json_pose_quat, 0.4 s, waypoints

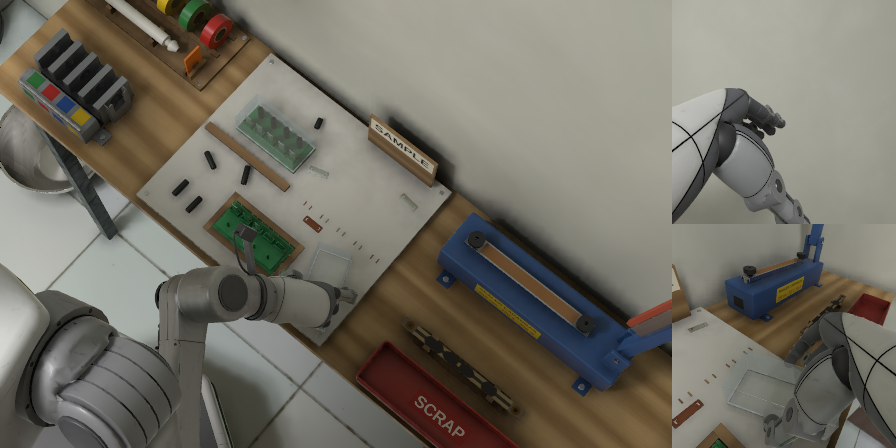R 388 -312 32, 46 3 -89, 11 -99 2, 41, tips 12 11 131, 16 88 132, 7 48 70, -11 46 61. L 442 56 699, 36 -89 -28, -91 -26 -33, 104, tips 9 10 133, 25 -112 135, 7 -113 135, -11 -113 131. Camera -13 -516 1665, 29 13 -95, 44 -90 1
{"right": {"position": [0.388, -0.312, 0.032], "rotation": [0.003, -0.970, -0.054, -0.237], "gripper": 0.041, "thumb": [0.012, 0.011, 0.131], "index": [0.016, 0.088, 0.132], "middle": [0.007, 0.048, 0.070], "ring": [-0.011, 0.046, 0.061]}, "left": {"position": [0.442, 0.056, 0.699], "rotation": [0.243, 0.575, -0.557, 0.548], "gripper": 0.104, "thumb": [0.009, 0.010, 0.133], "index": [0.025, -0.112, 0.135], "middle": [0.007, -0.113, 0.135], "ring": [-0.011, -0.113, 0.131]}}

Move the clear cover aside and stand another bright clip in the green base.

{"right": {"position": [0.388, -0.314, 0.033], "thumb": [0.012, 0.012, 0.131], "index": [0.016, 0.088, 0.131], "ring": [-0.011, 0.045, 0.062]}, "left": {"position": [0.442, 0.055, 0.699]}}
